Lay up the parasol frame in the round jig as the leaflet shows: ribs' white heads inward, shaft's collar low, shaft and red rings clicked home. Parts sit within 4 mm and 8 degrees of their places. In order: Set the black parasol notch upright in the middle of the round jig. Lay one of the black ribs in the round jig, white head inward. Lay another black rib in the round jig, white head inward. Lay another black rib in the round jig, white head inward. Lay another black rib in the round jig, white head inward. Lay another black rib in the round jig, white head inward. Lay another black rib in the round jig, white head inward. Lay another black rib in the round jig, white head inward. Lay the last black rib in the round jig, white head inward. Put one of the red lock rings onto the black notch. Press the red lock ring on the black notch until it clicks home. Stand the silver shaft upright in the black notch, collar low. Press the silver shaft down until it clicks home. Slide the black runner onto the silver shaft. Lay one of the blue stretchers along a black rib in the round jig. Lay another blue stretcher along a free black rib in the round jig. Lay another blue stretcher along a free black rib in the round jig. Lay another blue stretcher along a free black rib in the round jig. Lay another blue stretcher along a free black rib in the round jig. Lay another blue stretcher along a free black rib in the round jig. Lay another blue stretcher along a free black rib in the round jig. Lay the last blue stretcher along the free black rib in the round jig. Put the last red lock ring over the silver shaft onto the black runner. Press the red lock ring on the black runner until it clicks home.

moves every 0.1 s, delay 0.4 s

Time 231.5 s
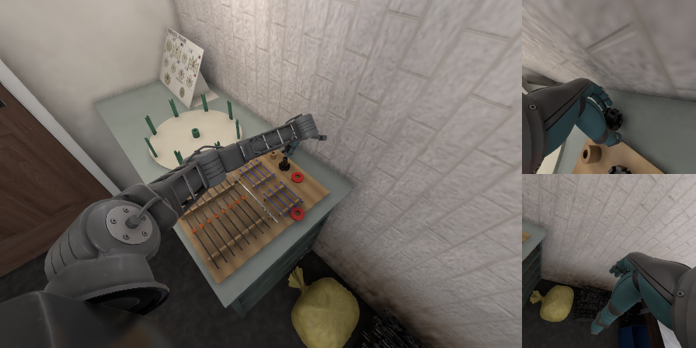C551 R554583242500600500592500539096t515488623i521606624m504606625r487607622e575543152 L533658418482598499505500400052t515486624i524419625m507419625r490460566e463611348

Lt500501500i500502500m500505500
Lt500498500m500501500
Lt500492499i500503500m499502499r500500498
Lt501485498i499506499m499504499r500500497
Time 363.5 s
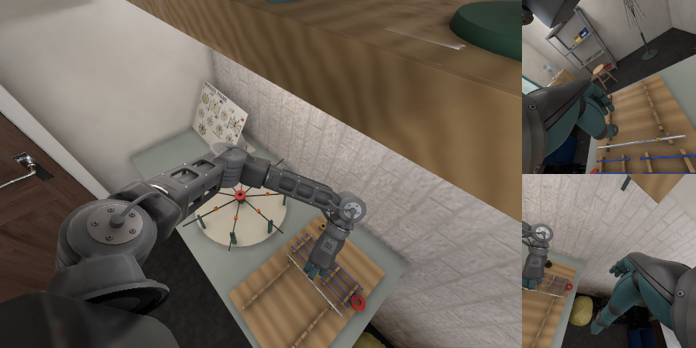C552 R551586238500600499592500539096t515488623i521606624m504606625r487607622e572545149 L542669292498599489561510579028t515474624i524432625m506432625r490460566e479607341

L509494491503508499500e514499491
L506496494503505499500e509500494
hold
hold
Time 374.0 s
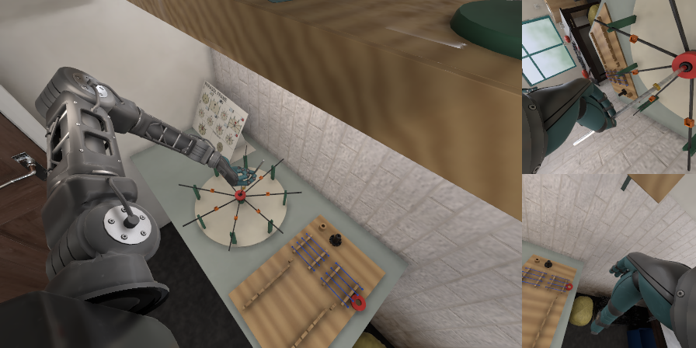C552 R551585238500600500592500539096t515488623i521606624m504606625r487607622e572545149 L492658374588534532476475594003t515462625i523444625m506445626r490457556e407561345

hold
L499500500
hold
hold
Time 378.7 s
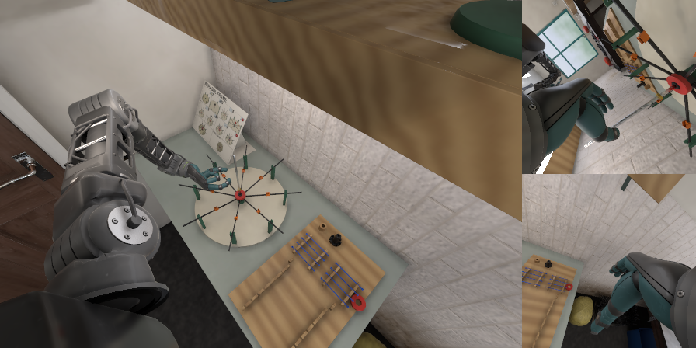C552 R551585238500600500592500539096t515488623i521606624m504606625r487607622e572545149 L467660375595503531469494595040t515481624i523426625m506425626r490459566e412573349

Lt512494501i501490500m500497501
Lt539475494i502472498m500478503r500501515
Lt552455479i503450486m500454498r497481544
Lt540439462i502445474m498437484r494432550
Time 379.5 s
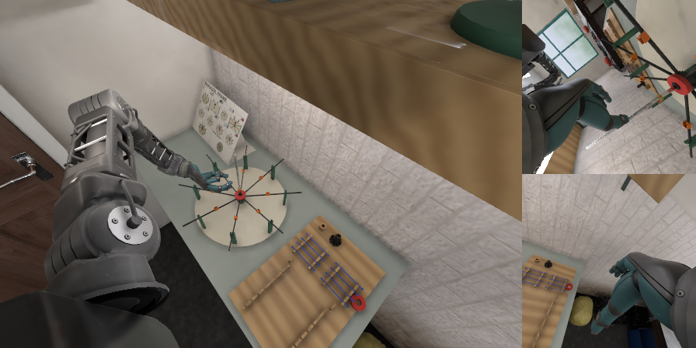C552 R551585238500600500592500539096t515488623i521606624m504606625r487607622e572545149 L467660375595503531469494595046t561451614i526387619m506392628r489454597e412573349

Lt496498499i500496495m500493493r499494493
L500498500499500502500t497499500r499494494
L501494500496499505500t498499500m500499498r499495494
L503488499492497510500
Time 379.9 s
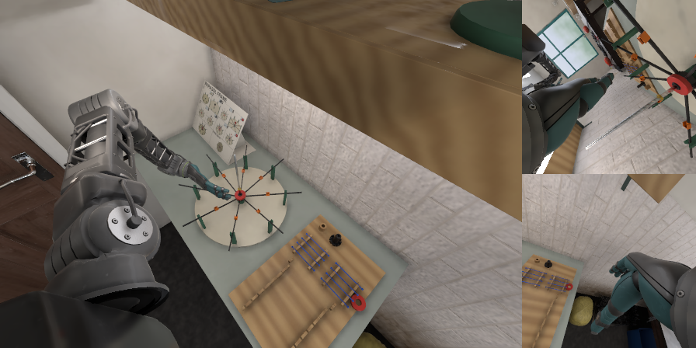C552 R551585238500600500592500539096t515488623i521606624m504606625r487607622e572545149 L467660375595503531469494595027t559398575i526359600m504352608r483361605e412573349

L505483498487496515500r500498498
L506480497483496519500r500498497
L507480497481497522500
L508481498479498523500e491467487
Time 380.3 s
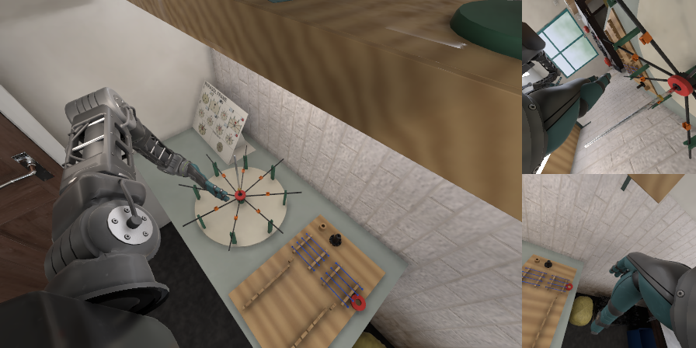C552 R551585238500600500592500539096t515488623i521606624m504606625r487607622e572545149 L467659375594508532468496595030t556396574i527357597m504347602r482356598e410568347

L509482498478499523500
L510483498478499523500
L510486498477500523500r500497497
L510487499477502522500
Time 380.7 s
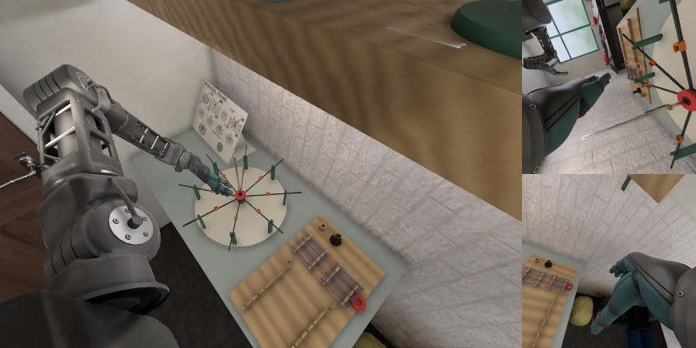C552 R551585238500600500592500539096t515488623i521606624m504606625r487607622e572545149 L470653373586540531463508593029t555396574i526357596m504347602r483357600e404553342

L510489500476503521500r500497497
L511490499476504520500r500498497
L511493499476504520500
L511497499476505519500
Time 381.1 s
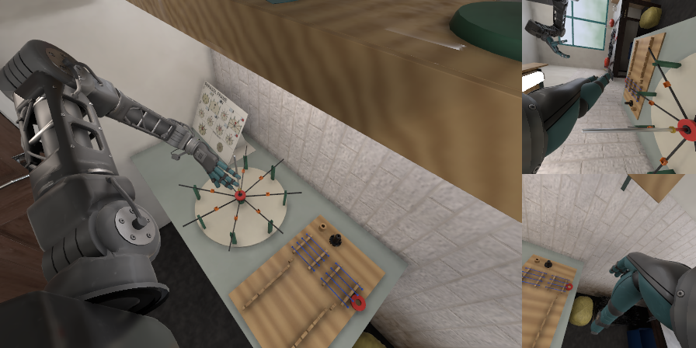C552 R551586238500600500592500539096t515488623i521606624m504606625r487607622e572545149 L473648372567573514458522588029t555396574i526357596m504347602r483356599e408546341

L510503500478506517500r500499498
L508510499482505514500r500499498
R500500500 L506516499487504510500
L503518499493502505500
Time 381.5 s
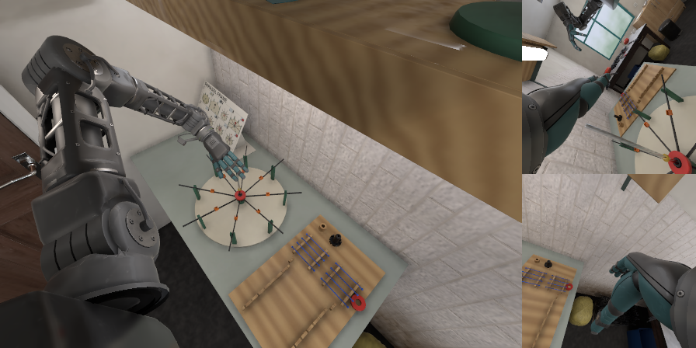C552 R551586238500600500592500539096t515488623i521606624m504606625r487607622e572545149 L476645370544588484455537581029t555396574i526357596m504347602r483356599e415551347

L502515500497501502500
L500509500
hold
hold
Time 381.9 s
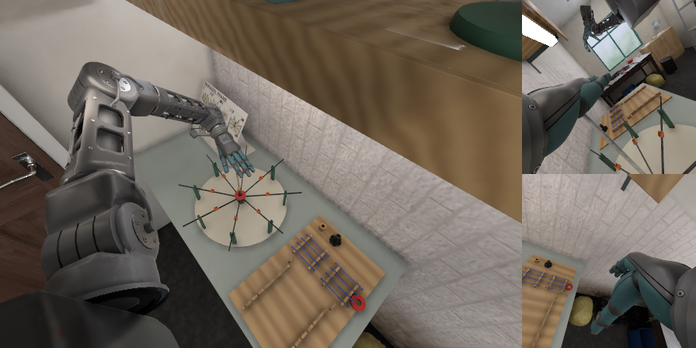C552 R551586238500600500592500539096t515488623i521606624m504606625r487607622e572545149 L478649369527588461453547575029t555396574i526357596m504347602r483358601e419566351

hold
L500501500
L500502500
L500504500
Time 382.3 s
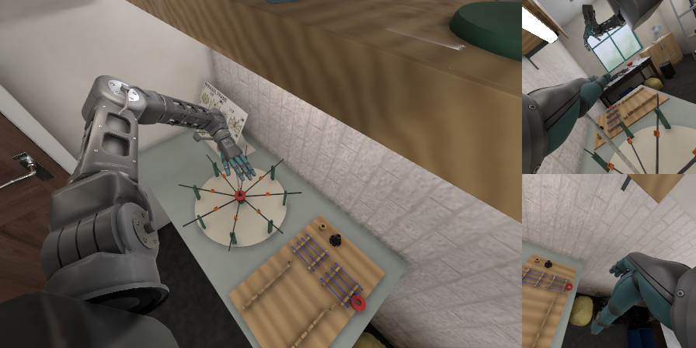C552 R551586238500600500592500539096t515488623i521606624m504606625r487607622e572545149 L478653369526588460453547574029t555396574i526357596m504347602r483358601e419568351

L500506500
L501506500
L501506500
L500507500
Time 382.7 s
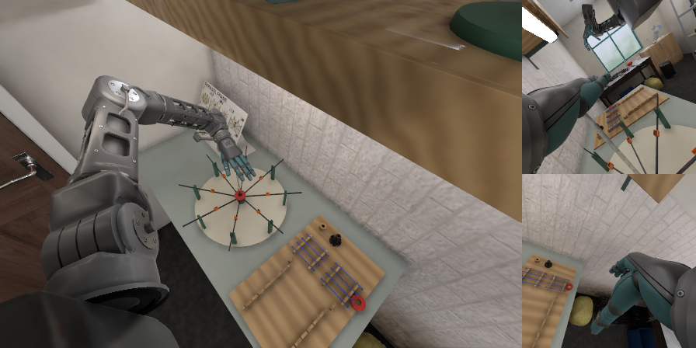C552 R551586238500600500592500539096t515488623i521606624m504606625r487607622e572545149 L478653369526588460453547574029t555396574i526357596m504347602r483358601e419568351

L499509499
L499510498
L499512497
L499514496
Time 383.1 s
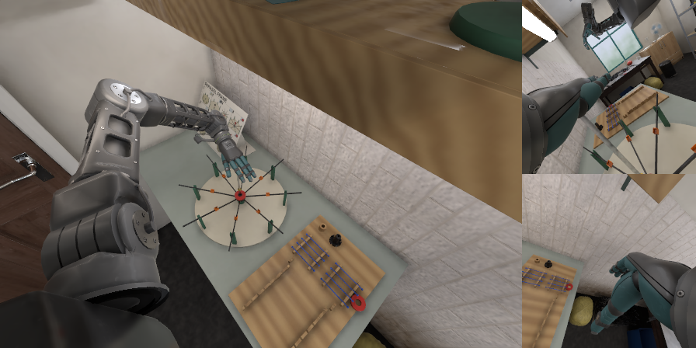C552 R551586238500600500592500539096t515488623i521606624m504606625r487607622e572545149 L479655370526588461453547574029t555396574i526357596m504347602r483358601e419570352

L498516495
L498518494
L500501497500500500500
hold
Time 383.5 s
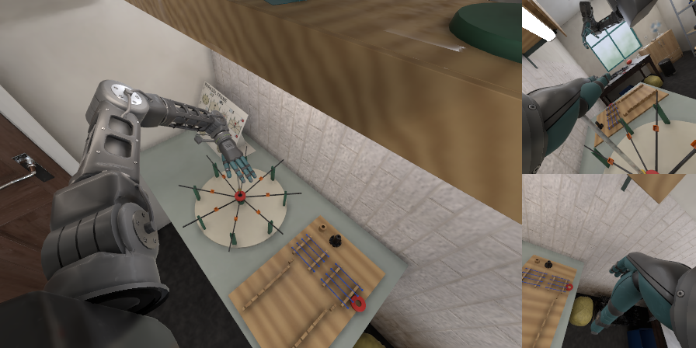C552 R551586238500600500592500539096t515488623i521606624m504606625r487607622e572545148 L479656371526589462453546575029t555396574i526357596m504347602r483358601e419570351

hold
L500502500497500500500
L500503500
hold
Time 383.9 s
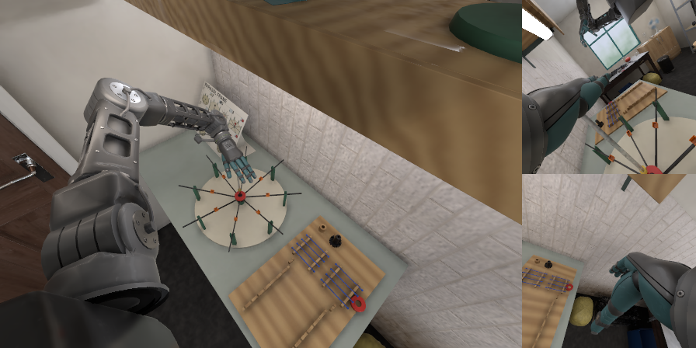C552 R551586238500600499592500539096t515488623i521606624m504606625r487607622e572545148 L479656370526590465453544576029t555396574i526357596m504347602r483358601e419569351

L500502498
L499499497
L499494497498500500500
L500485496497500500500
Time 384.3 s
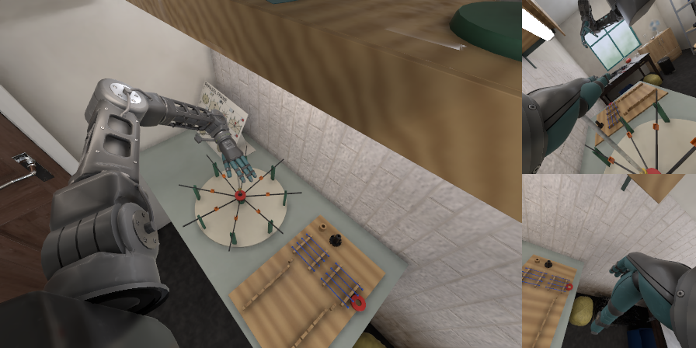C552 R551586238500600500592500539096t515488623i521606624m504606625r487607622e572545149 L479655371527589463453545576029t555396574i526357596m504347602r483358601e419570352

L503477495497500500500
L511474492
L520476488498500500500
L532481484
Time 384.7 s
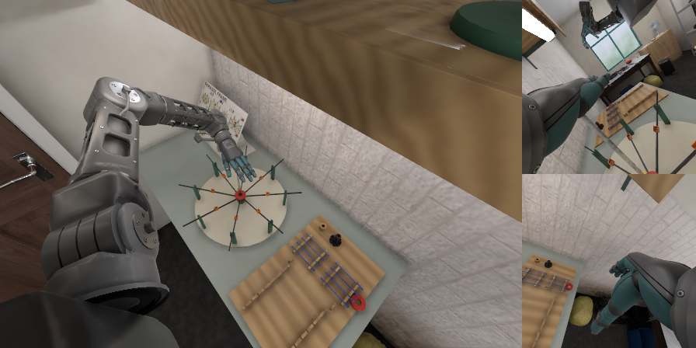C552 R551586238500600500592500539096t515488623i521606624m504606625r487607622e572545149 L479653369526588461453547575029t555396574i526357596m504347602r483358601e419568351

L540486481
L544492478
L543495479
L534497484
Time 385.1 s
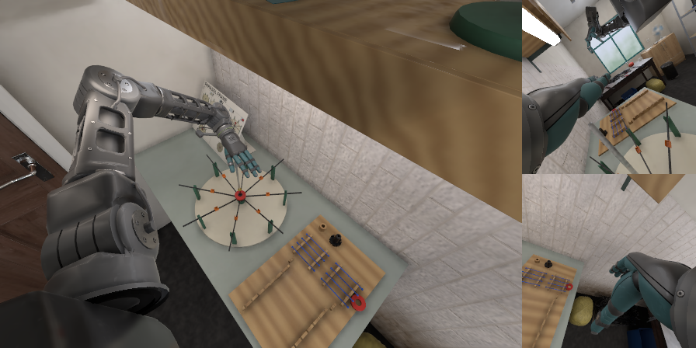C552 R551586238500600500592500539096t515488623i521606624m504606625r487607622e572545149 L486643365526588459453548574029t555396574i526357596m504347602r483358601e418562351

L523498489
L511500495
L504500498
hold
